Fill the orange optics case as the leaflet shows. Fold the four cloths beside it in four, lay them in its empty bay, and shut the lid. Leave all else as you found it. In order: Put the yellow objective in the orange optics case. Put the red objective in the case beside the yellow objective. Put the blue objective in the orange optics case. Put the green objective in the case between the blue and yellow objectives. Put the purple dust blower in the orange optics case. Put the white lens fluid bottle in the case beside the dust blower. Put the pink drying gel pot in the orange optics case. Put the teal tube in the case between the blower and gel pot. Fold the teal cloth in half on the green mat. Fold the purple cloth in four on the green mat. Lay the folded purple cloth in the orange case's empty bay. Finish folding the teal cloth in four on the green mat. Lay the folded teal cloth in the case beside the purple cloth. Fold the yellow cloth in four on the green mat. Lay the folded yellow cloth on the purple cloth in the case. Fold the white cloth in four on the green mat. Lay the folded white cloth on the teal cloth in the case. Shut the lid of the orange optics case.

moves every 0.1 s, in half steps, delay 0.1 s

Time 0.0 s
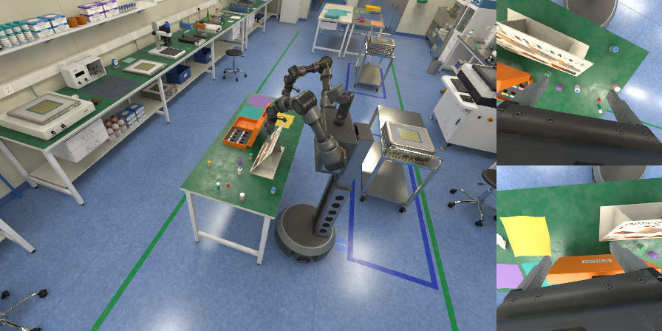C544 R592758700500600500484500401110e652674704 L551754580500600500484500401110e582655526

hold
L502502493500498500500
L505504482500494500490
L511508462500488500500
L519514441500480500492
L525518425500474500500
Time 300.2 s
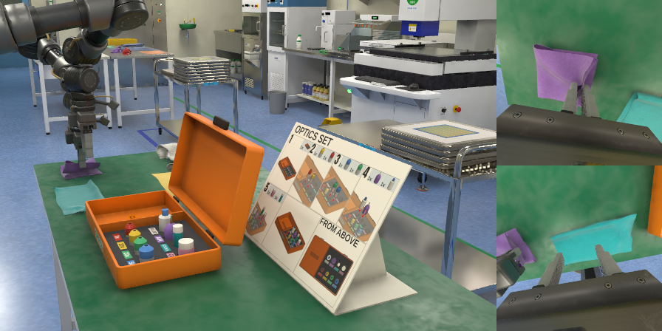C516 R383605637500600500541500409060e423500608 L364628682493598516541517410009e328527703

L500500500
hold
L500500498
L500500498500500500504
L500500498
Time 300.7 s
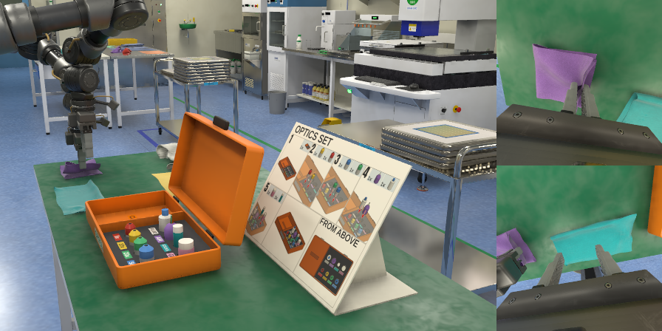C516 R383605638500600500541500409060e423500608 L364628682493599515541517410009e328528703

L500500498500500500510
L502500494500500500506
L504500490500500500511
L506500488
L506502488500500500516
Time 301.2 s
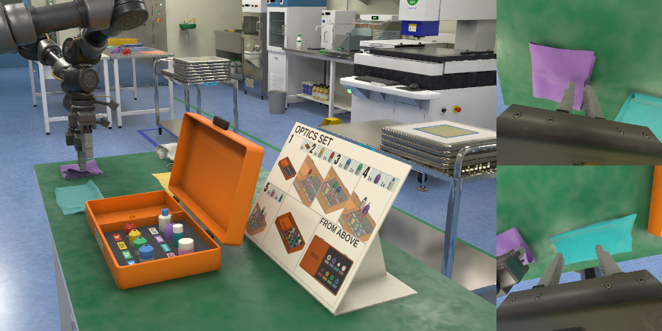C516 R383605638500600500541500409060e423500608 L364628681493599515541517410018e329528701

L506506486
L506508484500500500505
L506510482
L506508484
L506490486496500498500
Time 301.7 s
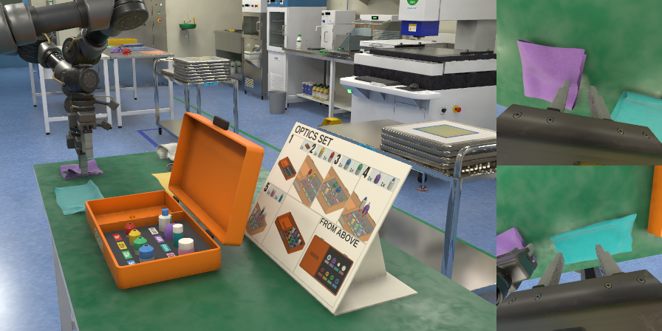C516 R383605638500600500541500409060e423500608 L366630677493599515541517410035e330530698

L504468492494500496500
L500454500490500496500
L496450508488500496500
L486450532490500496500
L474452556492500496500
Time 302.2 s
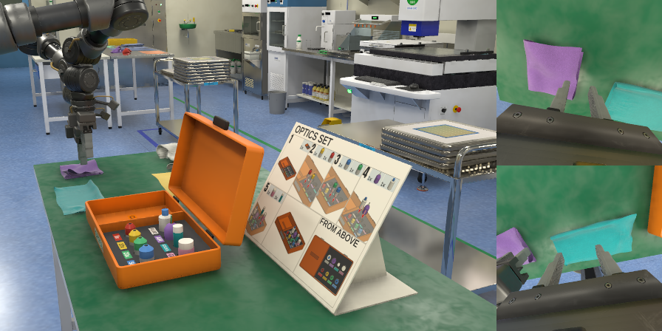C516 R383605638500600500541500409060e423500608 L366621677496600508541509409035e328524703

L468456572492500496500
L464460580492500496500
L462466584492500498500
L462470584492500498500e432470570
L460478584
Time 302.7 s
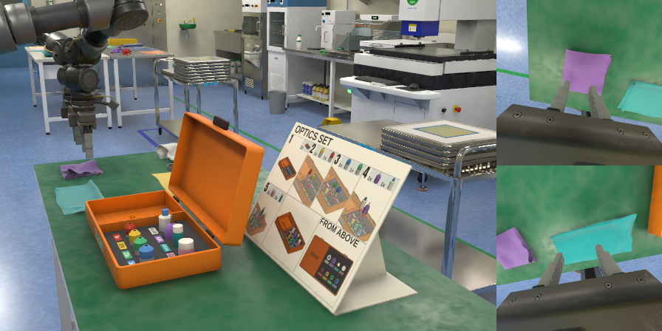C516 R383605638500600500541500409060e423500608 L357610697500600501541501409035e313516724

L458484588
L458490590
L460494588
L458496588
L458496588
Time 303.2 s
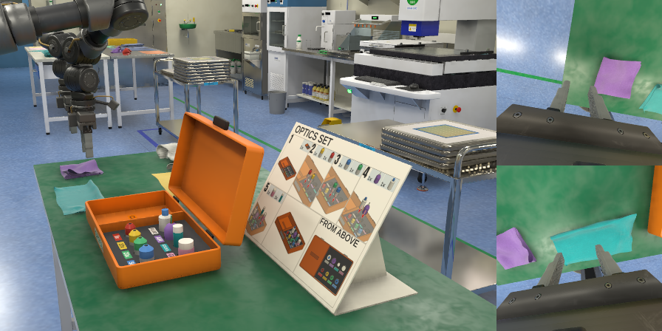C516 R383605638500600500541500409060e423500608 L346607720500600500541500409035e296511738

L458496588
L460496588
L462496582e456490520
L464496576e462490516
L474496554e474492510
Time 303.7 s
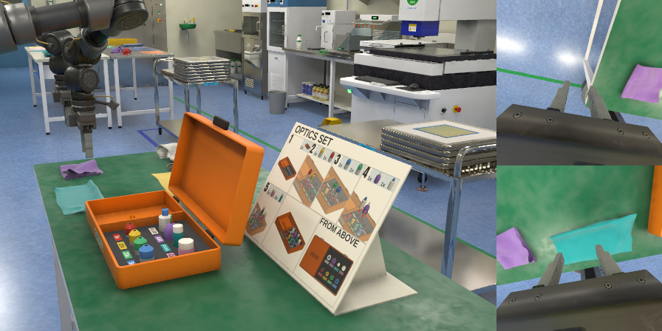C516 R383605638500600500541500409060e423500608 L336606743500600500541500409035e282509745

L484498534
L494498514
hold
hold
R496502510
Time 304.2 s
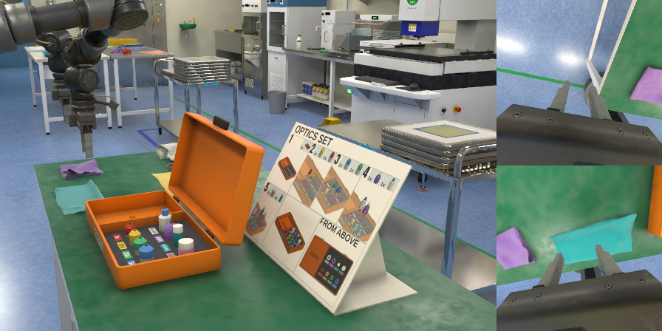C516 R383605638500600500541500409060e423500609 L333605749500600500541500409035e278508747

R490504526
R480508550
R470510570
R464512584
R460514590e450512576
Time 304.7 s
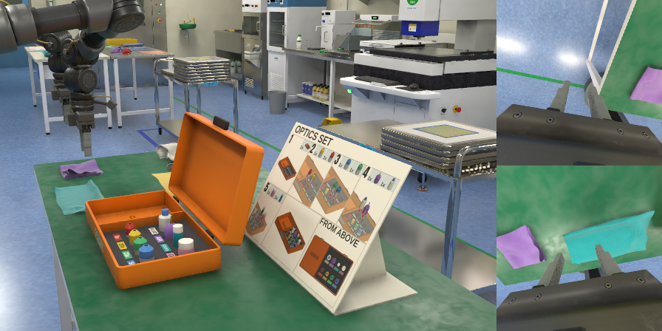C516 R378607649500600499541500409060e419502617 L333605749500600500541500409035e278508747

R462514592
R462514594502500500500
R460514594
R462514592
R462514592
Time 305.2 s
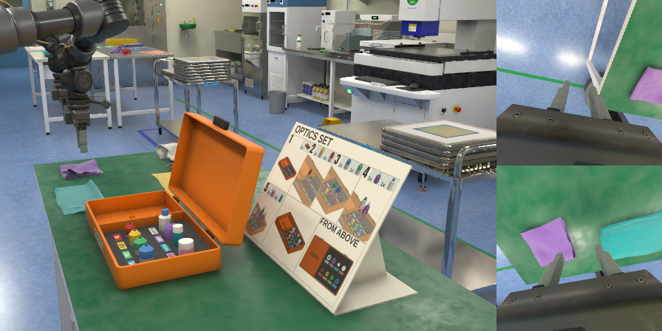C516 R368611674500600500541500409060e405507636 L333605749500600500541500409035e278508747

R462514594e430516558
R462514588
R466512578
R478508554
R488504534
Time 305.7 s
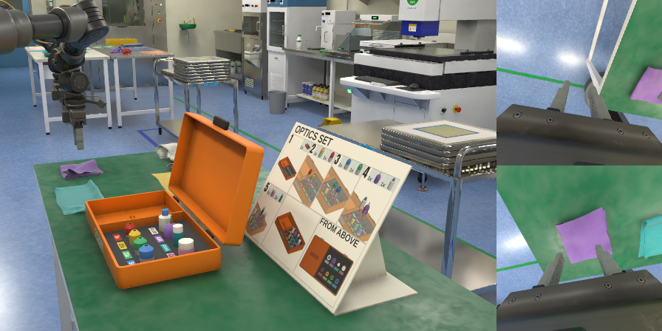C516 R358614695500600499541500409060e386512651 L332605749500600500541500409035e278508747

R496502516
hold
hold
hold
R498506502500500500497
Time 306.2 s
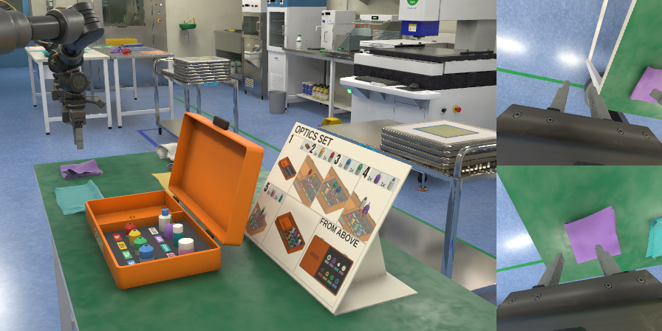C516 R357615700500600500541500409060e382514653 L333605749500600500541500409035e278508747

R496516502500500500489
R494532504
R492544506500500500488
R492548506
R492546506e488548502
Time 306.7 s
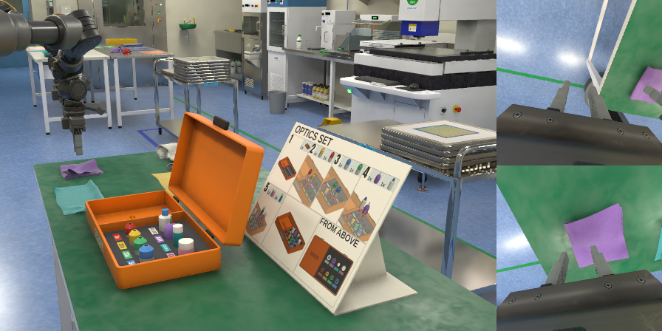C516 R355623701500600500541500409042e380519654 L333605749500600500541500409035e278508747

R496536504e492540502
R500526500e498526496
R502518500e500520496 L500498500
R500520498e498522498
R498518500e498520496
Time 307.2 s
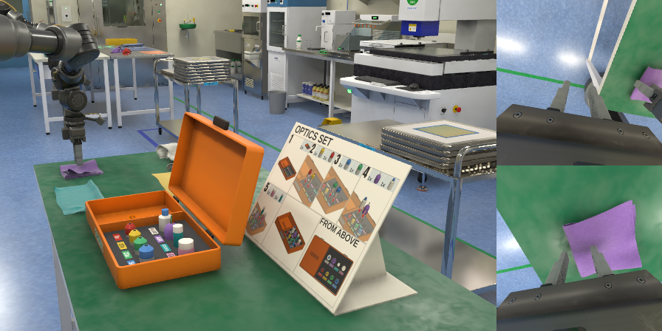C516 R355631702500600500541500409042e377528655 L333605749500600500541500409035e278508747

R500516500e500522496
R500512500
R500508500
hold
hold
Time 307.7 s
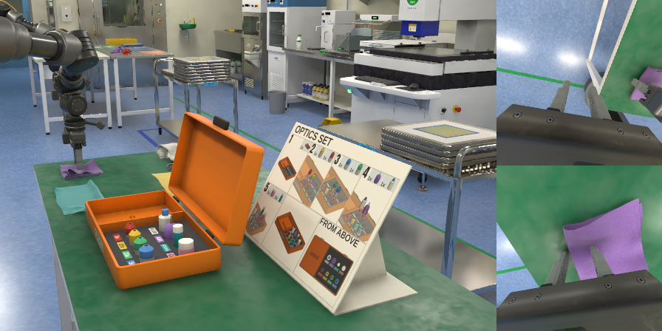C516 R355634702500600500541500409042e377533654 L333605749500600500541500409035e278508747

hold
R500500498500500500495
hold
R502500496500500500490
R502500496
R502500496500500500495
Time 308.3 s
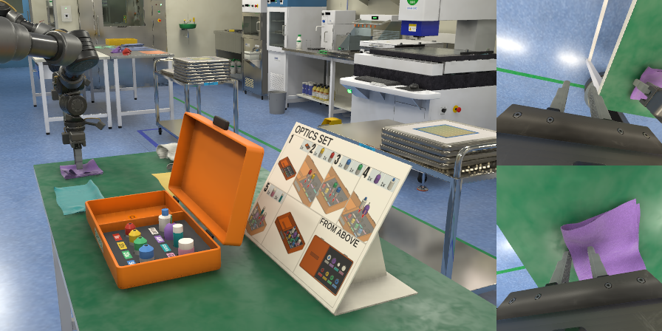C516 R355634701500600500541500409032e377533654 L332605749500600500541500409035e278508747

R502500496
R502500494500500500495
R502500494
R502500496500500500495
R502502496
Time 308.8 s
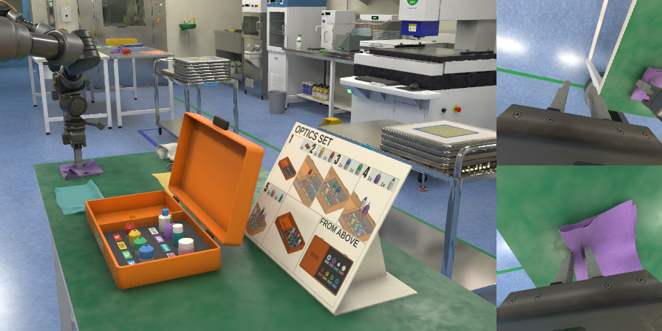C516 R355634700500600500541500409017e379532654 L332605749500600500541500409035e278508747

R502502494500500500495
R502500494
R504500494500500500495
R504502494
R504502494500500500494
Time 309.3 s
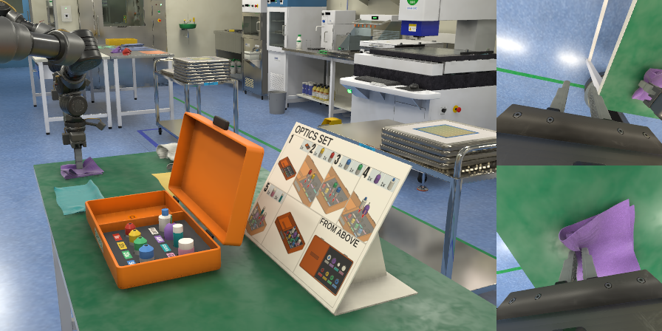C516 R356634699500600500541500409011e380532653 L332605749500600500541500409035e278508747

R502502494500500500494
R502502494500500500495
R502502496500500500495
hold
hold
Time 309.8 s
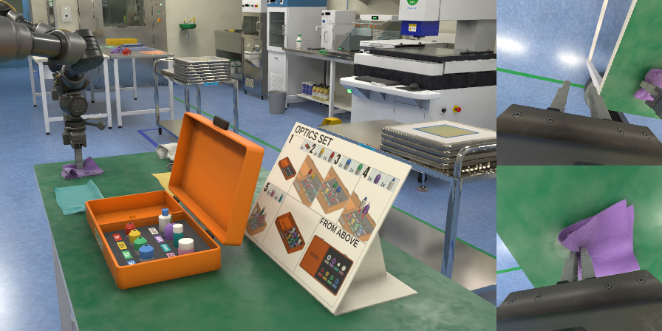C516 R356634699500600501541501409008e381532652 L332605749500600500541500409035e278508747

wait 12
R502500496
R502494494
R504486492
R504478490
R506472488
R506470486
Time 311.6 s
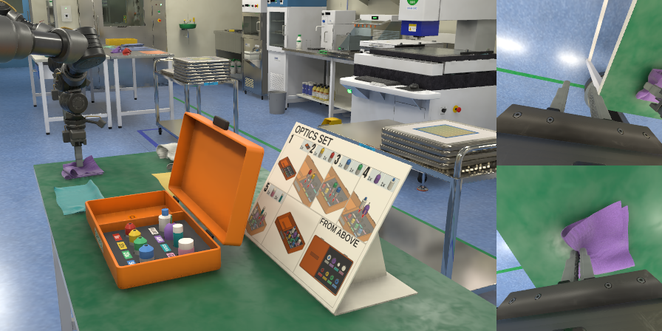C516 R357631697500600501541501409004e384530652 L332605749500600500541500409035e278508747

R508464482
R510460476
R512460472
R514460470
R514460470
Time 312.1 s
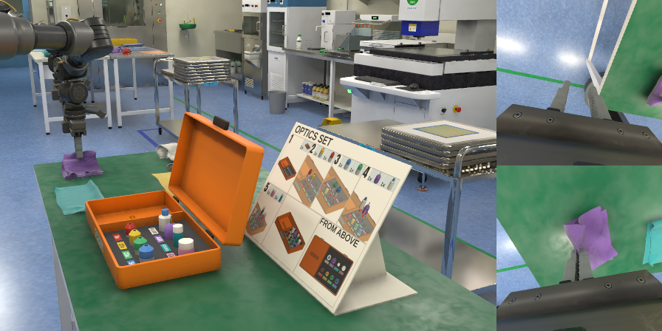C516 R359621692500600501541501409003e391523648 L332605749500600500541500409035e278508747

R512458470498502500500
R514456470498508500500
R516452470498516500500e526462478
R516452470500520500500e526462476
R514458472500518500500
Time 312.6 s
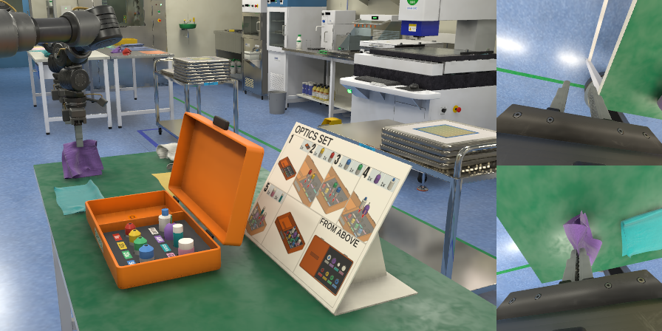C516 R363610684500600500535500406003e399514642 L332605749500600500541500409035e278508747

R510468480500514502500
R506480488498510502500
hold
R500498500
hold
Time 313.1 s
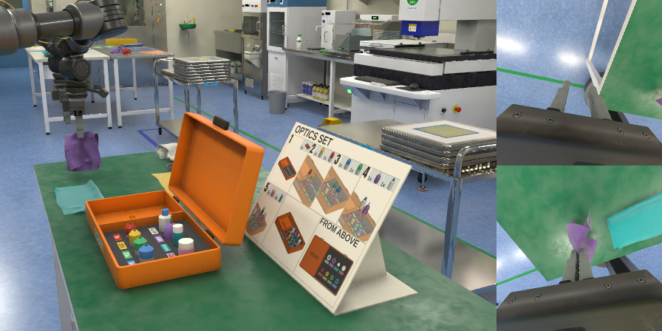C516 R366602679500600500524500403003e403509638 L333605749500600500541500409035e278508747

hold
hold
hold
hold
hold
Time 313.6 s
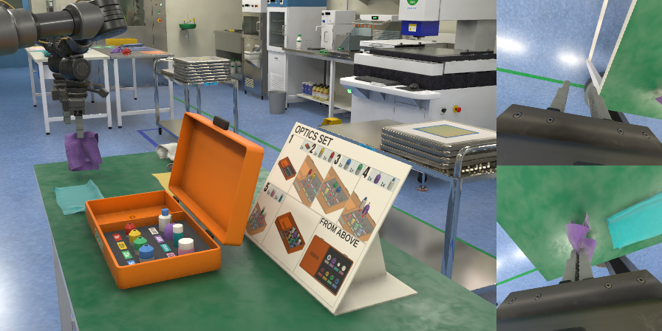C516 R366602679500600500525500403003e403509638 L333605749500600500541500409035e278508747

hold
R506494488500504500500
R512486474500508500500
R522474450500514500500e528458464
R532466428500520500500e540448446
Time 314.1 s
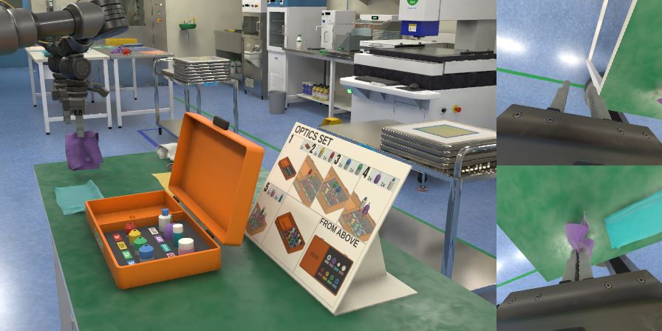C516 R367601677500600500522500402003e405508636 L332605749500600500541500409035e278508747

R540458410500526500500e550454428
R542460404500530500500
R542466406500532500500
R540476412498532500500
R538482416498534500500
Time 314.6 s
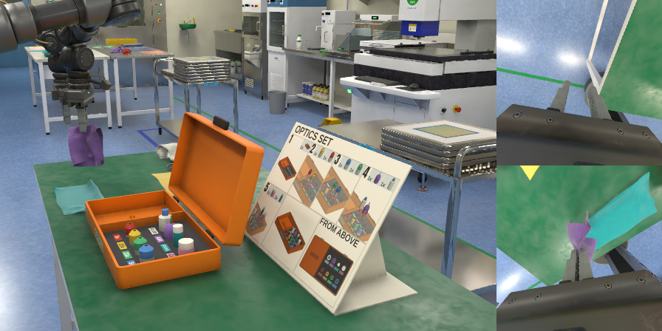C516 R377592655500600501499501400003e418497617 L333605749500600500541500409035e278508747

R536488420498536500500
R536492420498536500500e532492418
R538494418498536500500e528494414
R538496420500534500500e524498408
R538496420500534500500e522500402
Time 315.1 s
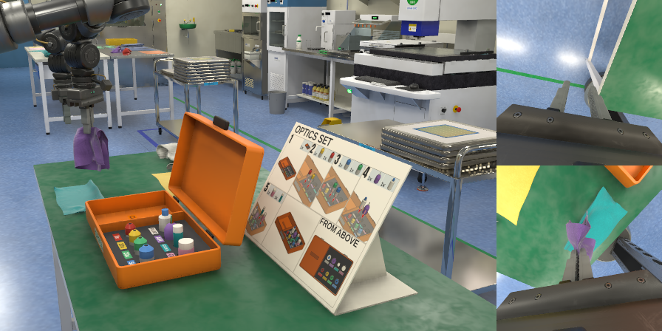C516 R387588633500600500467500406003e427495595 L332605749500600500541500409035e278508747

R536494422498534500500e518502402
R536494420498536500500e508492400
R536496420500536500500e500486394
R538494420500534500500e494492390
R538494420498534500500e490494390
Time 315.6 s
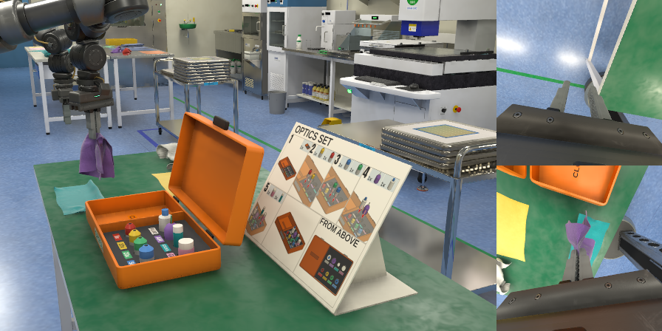C516 R397587612500600501438501421003e431494567 L333605749500600500541500409035e278508747

R538498422498534500500e482492396
R534500430498528500500e480500406
R530500436500522500500e478518408
R530500438500518500500
R530502436498516500500
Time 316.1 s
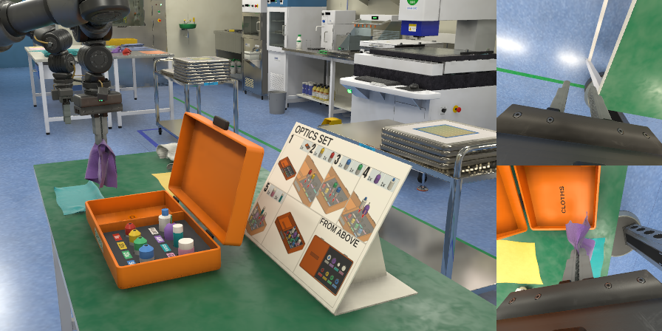C516 R406587593500600501419500441003e426495539 L333605749500600500541500409035e278508747

R530502436498518498500
R530502438498518498500
R528502446500516500500e466534436
R520502460500510500500e472514458
R510500482e488504482
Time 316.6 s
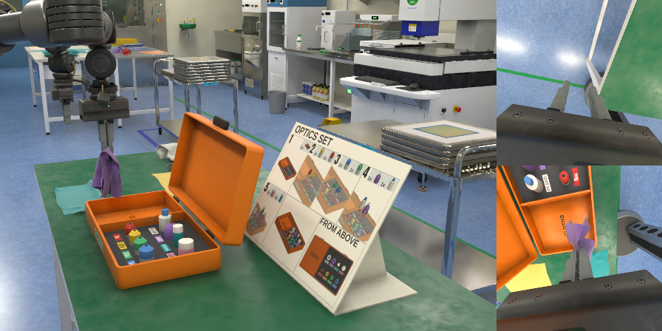C516 R414587576499600501411500454003e418507518 L333605749500600500541500409035e278508747

R502500496498502498500
R500500500
hold
hold
hold
